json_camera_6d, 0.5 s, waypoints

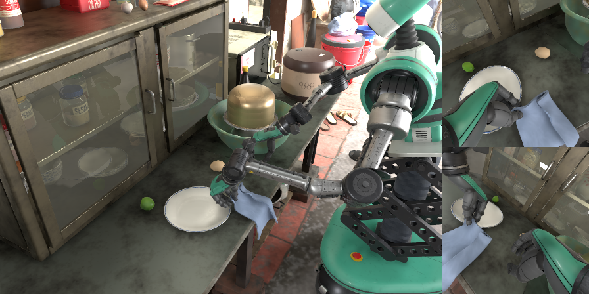R 133 48 1305, -17 90 40, -98 -20 6, 23, tips 15 28 124, 21 67 125, 4 66 126, -13 67 121, -28 69 109. L 38 165 1203, 37 70 61, 84 3 -54, 0, tips 16 -39 125, 22 -54 126, 3 -48 125, -12 -47 122, -27 -49 109. Camera 841, 0 -84 -54
{"right": {"position": [0.133, 0.048, 1.305], "rotation": [-0.132, 0.380, -0.916, -0.977, -0.205, 0.056], "gripper": 0.023, "thumb": [0.015, 0.028, 0.124], "index": [0.021, 0.067, 0.125], "middle": [0.004, 0.066, 0.126], "ring": [-0.013, 0.067, 0.121], "little": [-0.028, 0.069, 0.109]}, "left": {"position": [0.038, 0.165, 1.203], "rotation": [0.394, -0.718, 0.574, 0.840, 0.028, -0.542], "gripper": 0.000, "thumb": [0.016, -0.039, 0.125], "index": [0.022, -0.054, 0.126], "middle": [0.003, -0.048, 0.125], "ring": [-0.012, -0.047, 0.122], "little": [-0.027, -0.049, 0.109]}}

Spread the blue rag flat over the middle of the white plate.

{"right": {"position": [0.146, 0.038, 1.299], "rotation": [-0.161, 0.251, -0.955, -0.970, -0.217, 0.107], "gripper": 0.040, "thumb": [0.015, 0.017, 0.124], "index": [0.021, 0.077, 0.125], "middle": [0.004, 0.077, 0.126], "ring": [-0.013, 0.077, 0.121], "little": [-0.028, 0.079, 0.109]}, "left": {"position": [0.046, 0.147, 1.191], "rotation": [0.368, -0.724, 0.583, 0.853, 0.014, -0.521], "gripper": 0.000, "thumb": [0.017, -0.057, 0.119], "index": [0.020, -0.041, 0.122], "middle": [0.004, -0.045, 0.123], "ring": [-0.012, -0.047, 0.122], "little": [-0.027, -0.049, 0.109]}}
